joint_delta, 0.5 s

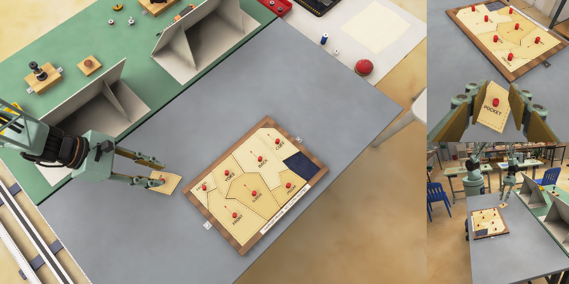R joints 9 40 129 96 -45 -15, 592 -328 84, -6 -71 -70, -100 8 -1, 42. Torso joints 143. Base. Camera 208 -509 1121, 42 -1 -91, -8 -100 -3

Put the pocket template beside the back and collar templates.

R502511493507503498500 B500500500
